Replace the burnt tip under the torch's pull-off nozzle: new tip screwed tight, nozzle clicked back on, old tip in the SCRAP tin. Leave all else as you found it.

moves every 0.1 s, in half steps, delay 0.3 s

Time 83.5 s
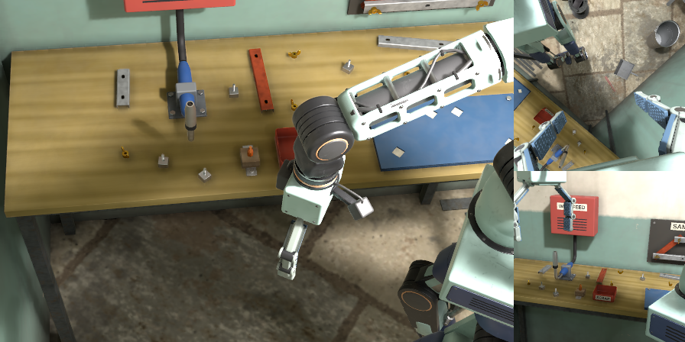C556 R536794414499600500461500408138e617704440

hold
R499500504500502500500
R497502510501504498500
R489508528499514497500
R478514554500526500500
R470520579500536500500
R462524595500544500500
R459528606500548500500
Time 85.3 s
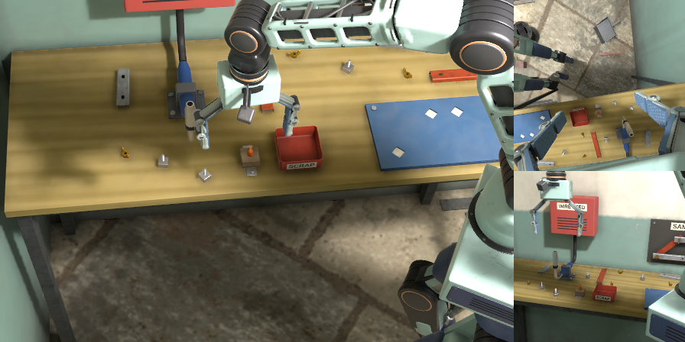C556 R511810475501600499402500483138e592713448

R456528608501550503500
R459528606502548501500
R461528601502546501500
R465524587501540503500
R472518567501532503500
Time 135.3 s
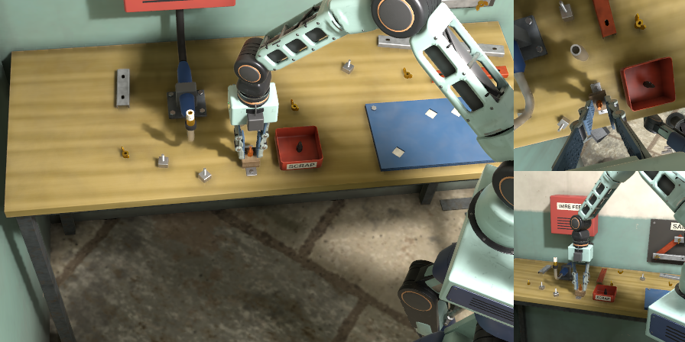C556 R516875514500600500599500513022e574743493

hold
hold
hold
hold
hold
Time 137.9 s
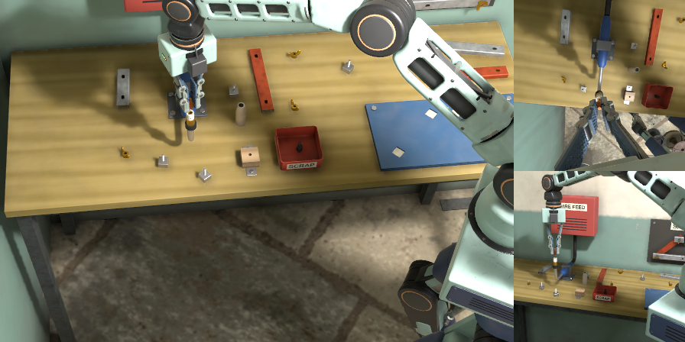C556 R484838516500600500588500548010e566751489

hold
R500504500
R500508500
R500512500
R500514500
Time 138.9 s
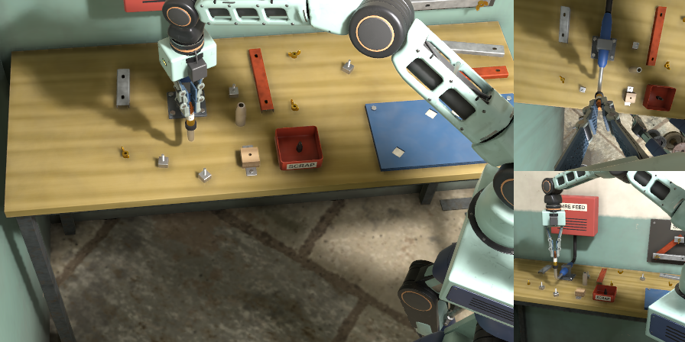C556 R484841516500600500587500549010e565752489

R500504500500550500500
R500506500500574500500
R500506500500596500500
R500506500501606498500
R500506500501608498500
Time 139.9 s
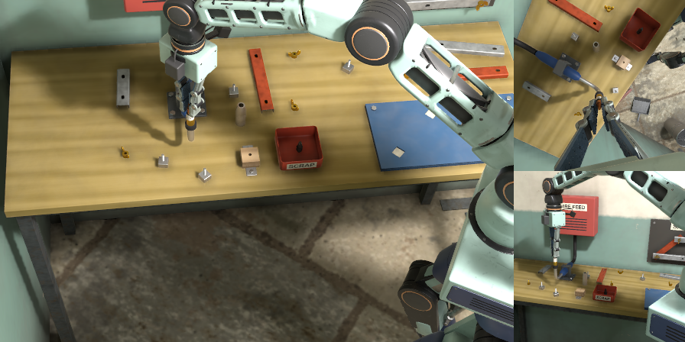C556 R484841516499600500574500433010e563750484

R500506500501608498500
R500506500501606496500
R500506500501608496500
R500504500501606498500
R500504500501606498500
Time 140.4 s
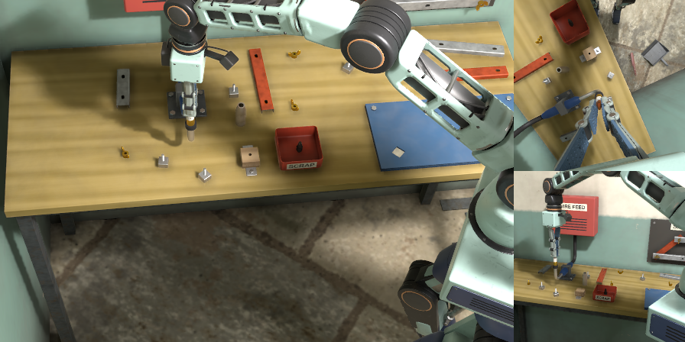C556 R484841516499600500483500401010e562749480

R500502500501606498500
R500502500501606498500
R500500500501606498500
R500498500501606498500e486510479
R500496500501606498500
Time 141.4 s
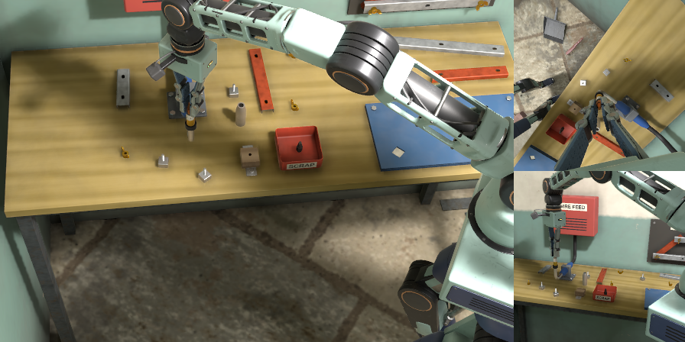C556 R484841516500600500418500557010e556752469

R497492501500582500500
R497492501500560500500
R497492501500532500500
hold
hold
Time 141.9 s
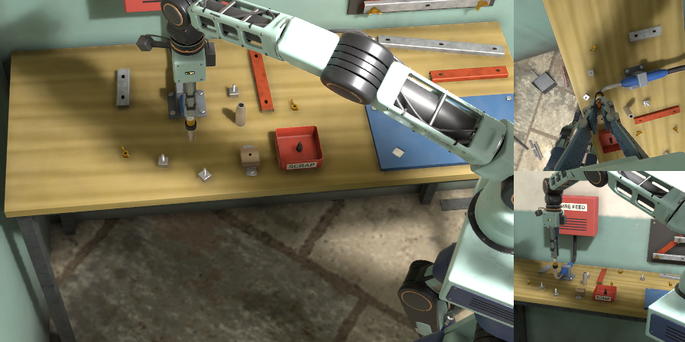C556 R484841516500600500493500600010e554754466

R497492501500476500515
R497492501500450500500
R497492501500422500500
R502500501500402500500
R502502501500394500500
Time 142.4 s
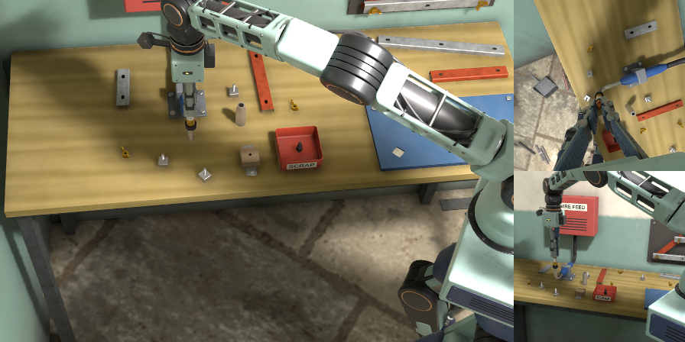C556 R484841516500600500490500600013e554754466

R502500501498394499500
R500500500498392499500
R500500500500392500500
R501500498500392500500
R501500498498392499500
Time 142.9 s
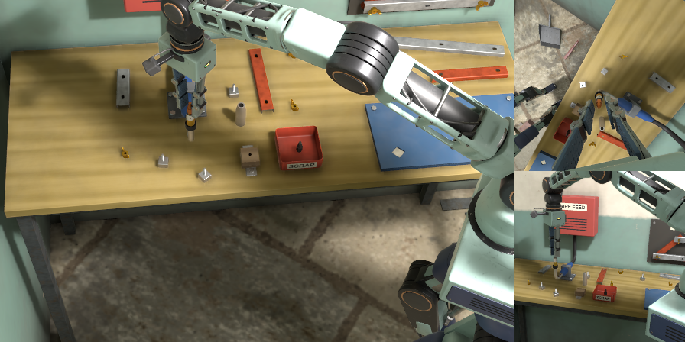C556 R484840516500600500414500551026e556752470

R500502500498392499500
R500502500499392502500
R500500500499394502500e505496510
R500500500500394500500
R500502500498392499500
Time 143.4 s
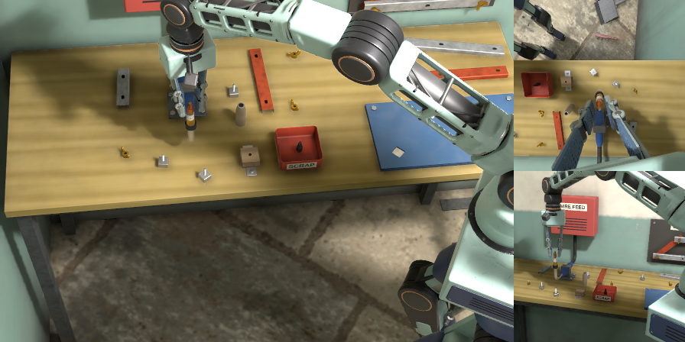C556 R484841516500600500412500452026e558751474

R500500500498392499500
R502500501500394500500
R500502500500392500500
R500500500499392502500
R500500500499392502500
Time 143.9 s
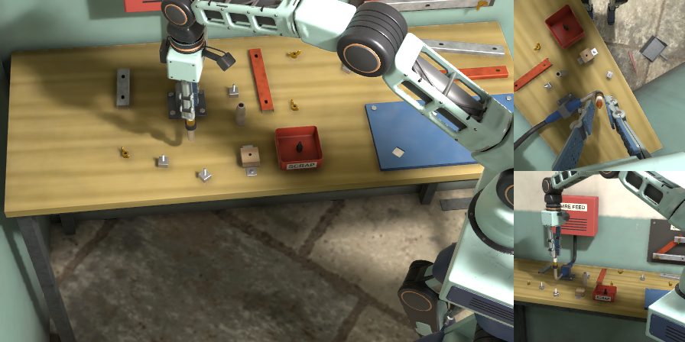C556 R484841516500600500495500400026e560750478

R500500500500392500500
R500502500500392500500
R500502500498392499500
R500500500498392499500
R500500500499394502500
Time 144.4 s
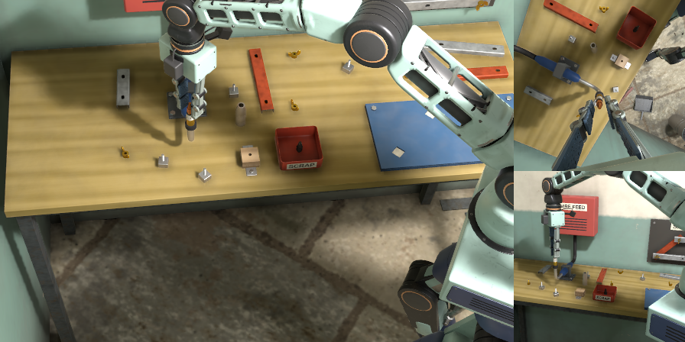C556 R484841516500600500583500444026e563750483

R500500500499398502500
R500500500500414500500
R500502500500444500474
R500500500500490500500
R500498500500536500500
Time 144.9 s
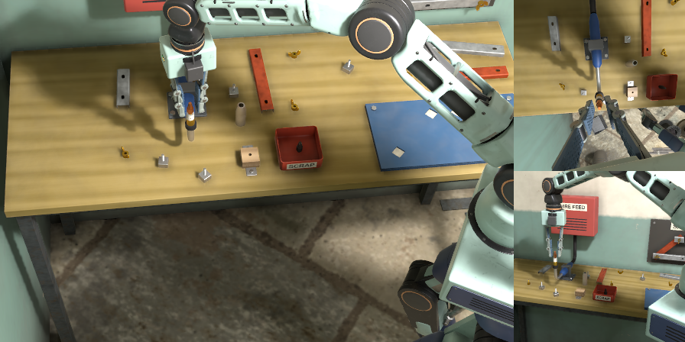C556 R484841516500600500592500539026e565751488

R500500500500574500500
R500500500500598500500
R501500498500606500500
R500500500501608498500
R498500499501608498500
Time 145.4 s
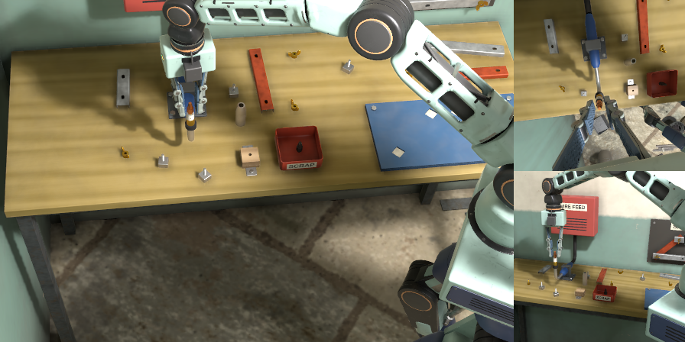C556 R484841516500600500599500517018e565751488

R498500499502606501500
R498500499502608501500
R498500499501608498500
R498500499501608498500
R498500499503608499500
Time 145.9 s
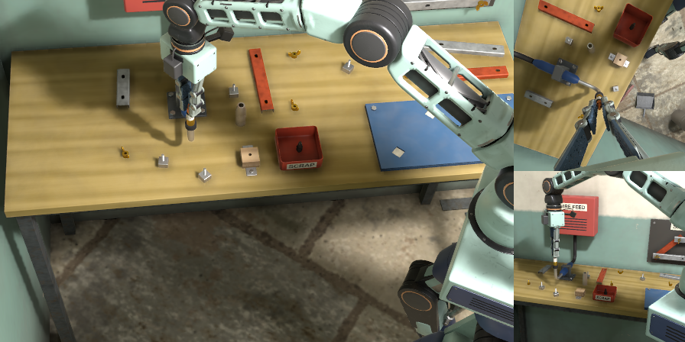C556 R484841516500600500565500424012e563750483

R498500499503608499500
R497500501501608498500
R497500501501606498500
R497500501503606499500
R497500501503608499500
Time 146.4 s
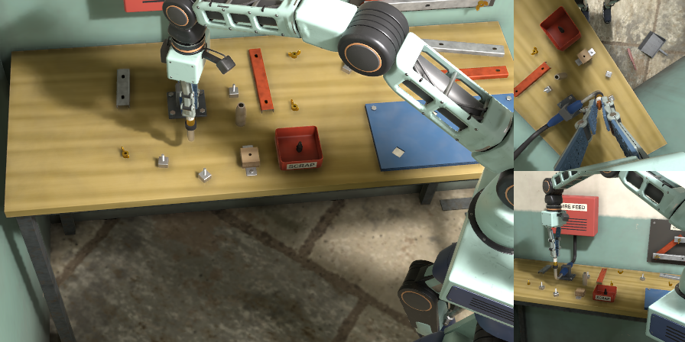C556 R484841516500600500468499405012e561750478

R497500501503608499500
R499500502503608499500
R499500502503606499500
R499500502501608498500
R499500502501606498500
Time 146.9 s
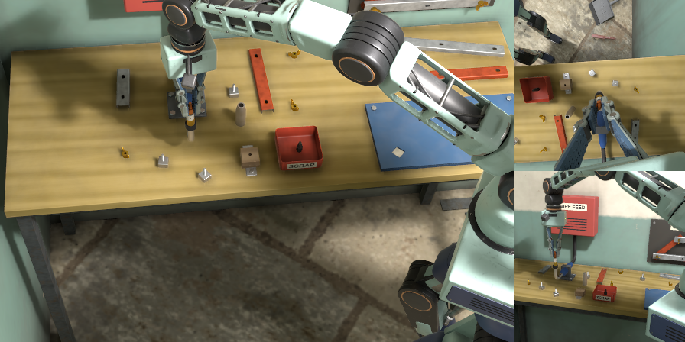C556 R484841515499600499403499477012e558751474

R499498502501608496500
R499498502501608496500
R499498502501608498500
R499498502501604498500
R499498502501584498500
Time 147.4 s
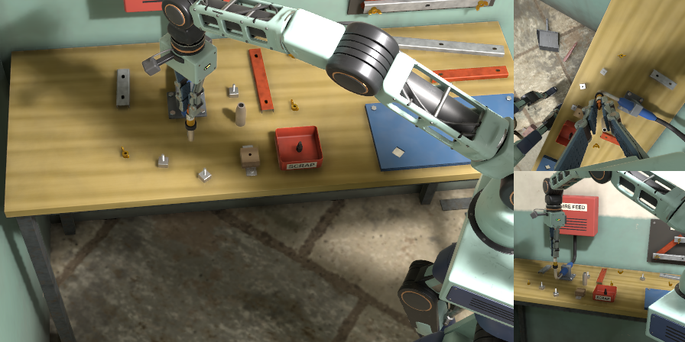C556 R484841515499600500430500572012e556752469

R499498502501560498500
R499498502500532500500
hold
hold
R500498500500476500514
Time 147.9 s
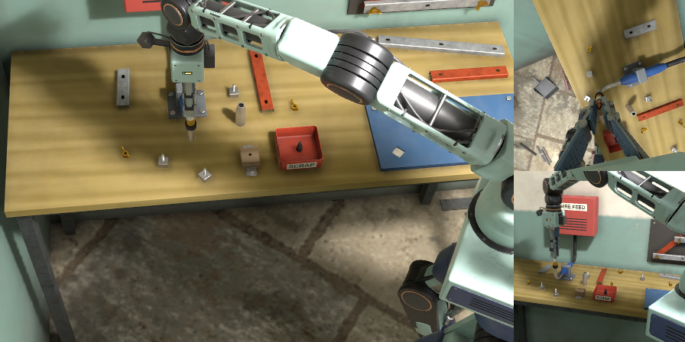C556 R484841516500600500500500600012e554754466

R500498500500450500500e500500500
R502500501500424500500
R502502501500402500500
R501500503500392500500
R500500500500390500500
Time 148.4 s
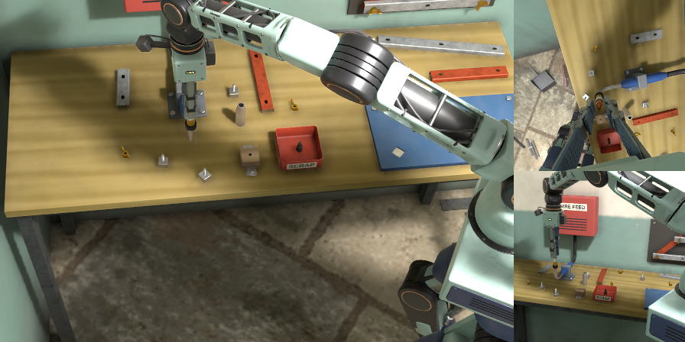C556 R484841516500600500477500597027e554754466

R499500497498392499500
R501500498498392499500
R501500503500392500500
R500500500500392500500
R500500500500392500500
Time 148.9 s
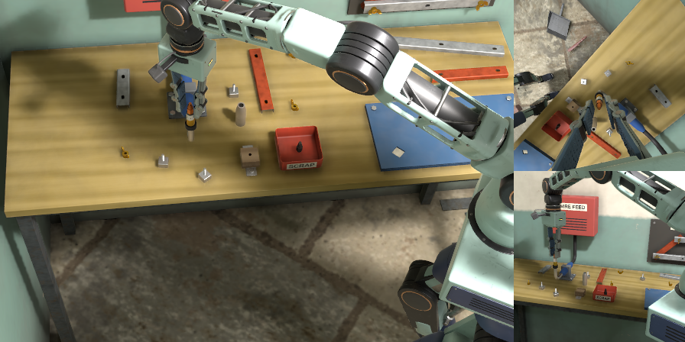C556 R484841516500600500405500531026e556752470

R500500500498392499500
R500500500498394499500
R500502500497392501500
R500500500499392502500
R500500500500392500500
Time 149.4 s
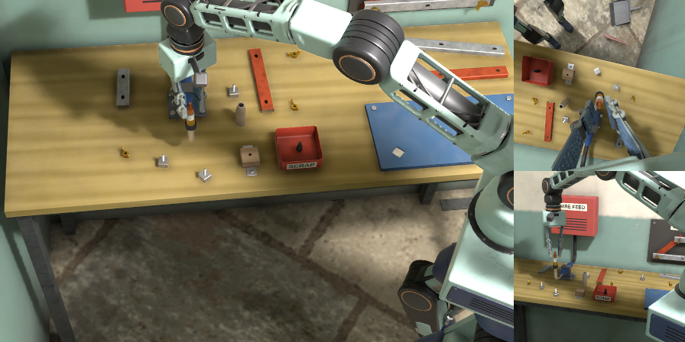C556 R484841516500600500424500435026e559751475

R501500498500392500500
R500502500500390500500
R500500500498392499500
R500500500498392499500
R500500500499392502500
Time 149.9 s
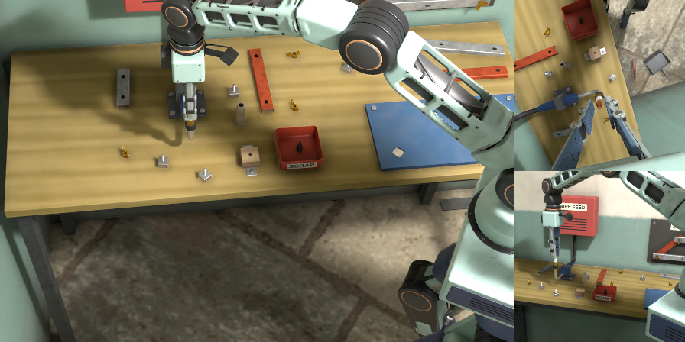C556 R484841516500600500518500402026e561750480

R500500500499390502500
R500500500500392500500
R500502500500392500500
R500500500498392499500
R500500500498392499500
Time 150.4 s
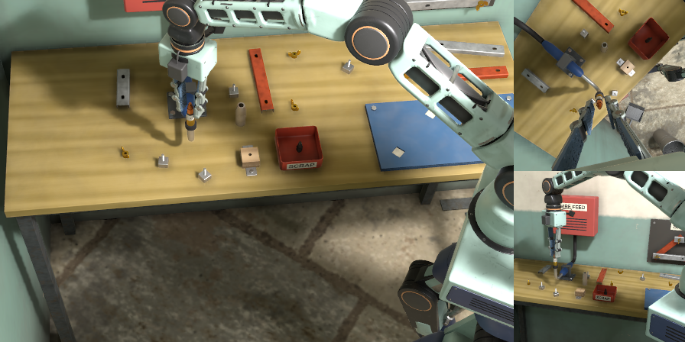C556 R484841516500600500594500465026e564751485

R500500500499394502500
R501500498499394502500
R500498500499414502500
R500500500500442500474
R500502500500490500500
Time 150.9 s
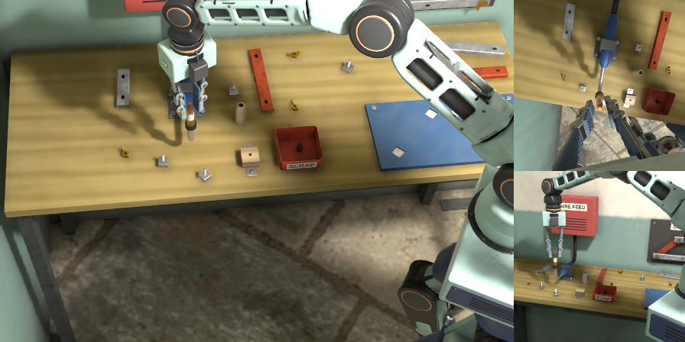C556 R484841516500600500578500562026e565752489

R500502500500538500500
R500500500500576500500
R500500500500598500500
R500500500501608498500
R500500500501610498500
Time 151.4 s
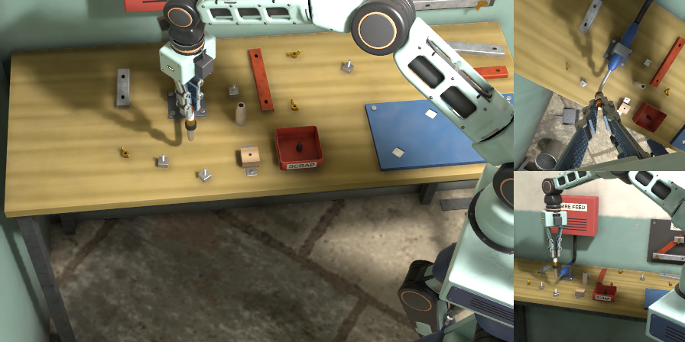C556 R484841516500600500569500572011e566753491

R500500500501610498500
R500500500501606498500
R500500500501608498500
R498500499501608498500
R498500499501608498500
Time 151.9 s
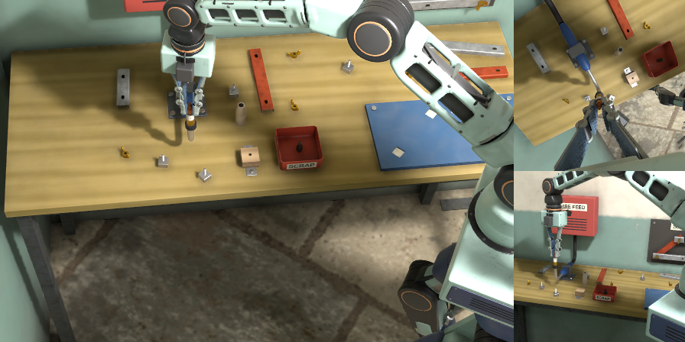C556 R484841516499600500598501479011e564751487

R498500499501608498500
R498500499501610498500
R500500500501606498500
R500500500501606498500
R500500500501610498500
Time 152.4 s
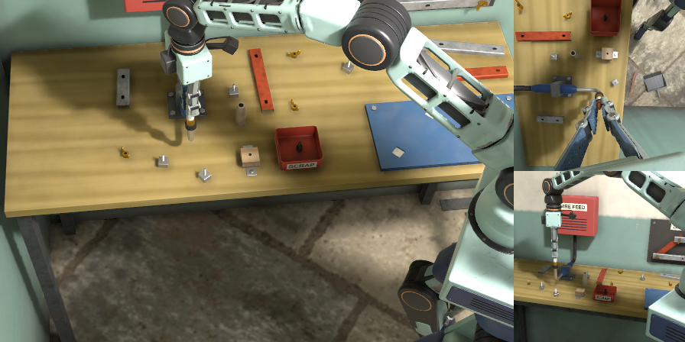C556 R484841516500600500531500405011e562750482

R498500499501610498500
R497498501501608498500
R499498502501608498500
R499498502503608499500
R499498502503608499500
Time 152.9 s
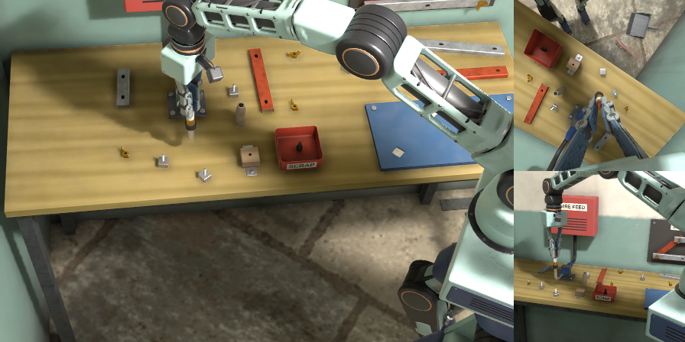C556 R484841516500600500435499424011e560750477

R499498502503608499500
R499498502501610498500e485510476
R499498502501608498500
R499498502503608499500
R499498502501610498500
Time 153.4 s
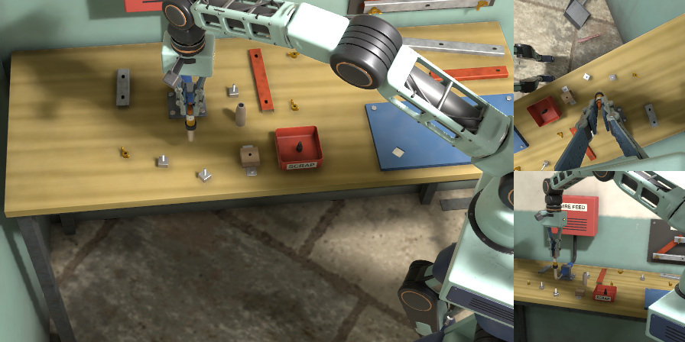C556 R484842516499600499401499517011e558751472

R499498502501608498500
R499498502503606499500
R499498502501584498500
R499498502501562498500
R499498502503532499500
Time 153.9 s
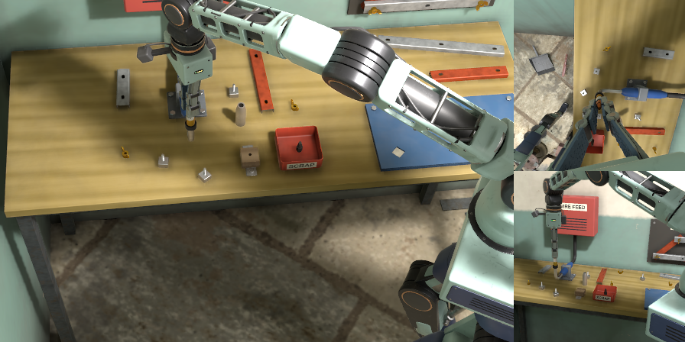C556 R484842516499600499464500593011e555753467

R499498502503510499500
hold
hold
R499498502500476500515
R499498502500450500500
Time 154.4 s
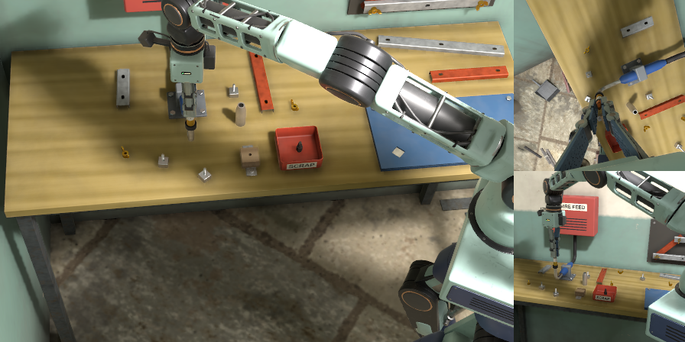C556 R484842516500600500503500600011e554754465

R500500500501422498500
R501502498501402498500
R500500500500394500500
R500500500499394502500
R502500501499392502500
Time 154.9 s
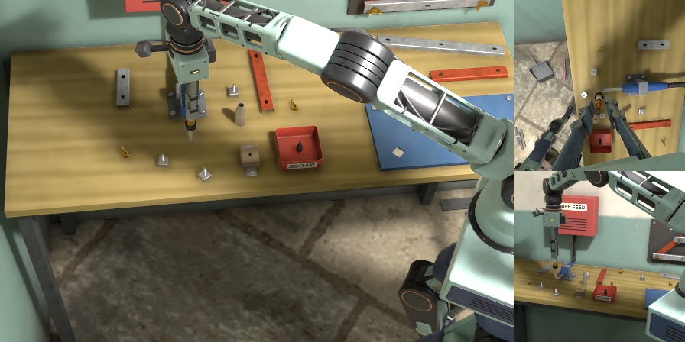C556 R484841516500600500459500591026e554754467

R503500499500392500500
R500500500500392500500
R498500499498392499500
R500500500498394499500
R500500500500394500500
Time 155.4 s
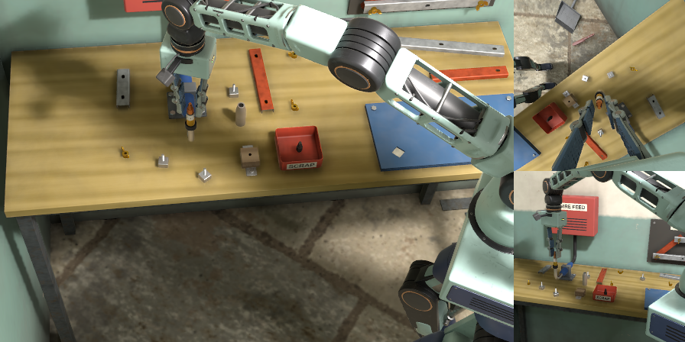C556 R484841516500600500401500512026e557751471

R500500500500394500500
R500502500498392499500
R500502500498392499500
R502500501499392502500
R500498500499392502500
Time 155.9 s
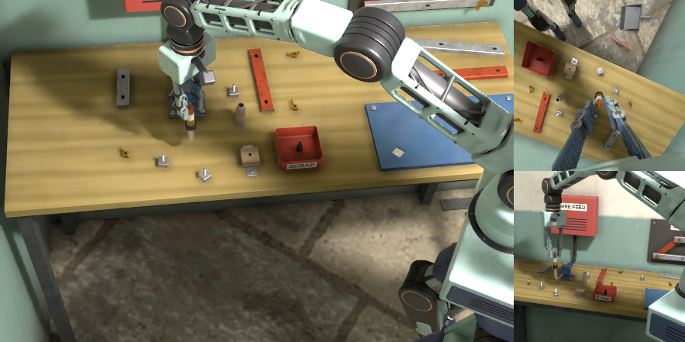C556 R484841516500600500438500422026e559751476

R500500500500392500500
R500502500500394500500
R501500498498394499500
R500498500498392499500
R500500500499394502500
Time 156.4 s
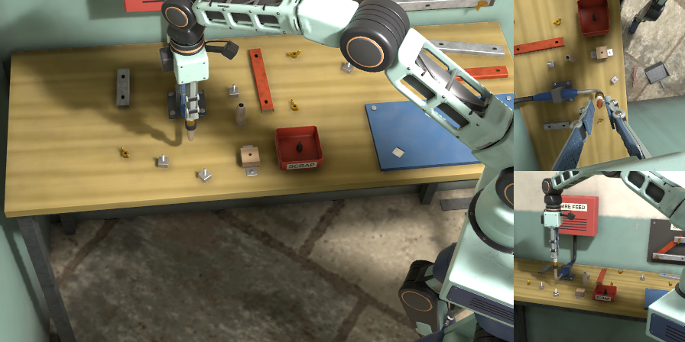C556 R484841516500600500535500406026e562750481

R500502500499392502500
R500500500500392500500
R500500500500392500500
R500500500499398502500
R502500501499414502500
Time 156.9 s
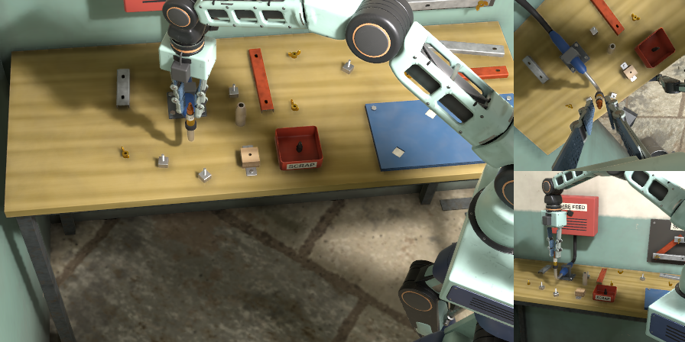C556 R484841516500600500598500482026e564751486

R500500500500442500474
R498500499500490500500
R498500499500538500500
R500500500500576500500
R500500500500598500500
